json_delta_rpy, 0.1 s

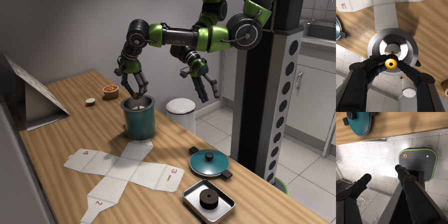R 258 2 953, -1 42 -91, 1 -91 -42, 56, tips 0 -55 145, 12 16 157, -12 21 157. L 503 -133 1002, -4 9 -99, 39 -92 -10, 18, tips 0 18 145, 12 -18 146, -12 -17 146. Base. Camera 908 677 1440, -48 -71 -51, -80 59 -7

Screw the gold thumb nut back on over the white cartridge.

{"left": {"position": {"x": 0.2, "y": 0.1, "z": -0.4}, "grip": 0.03}}
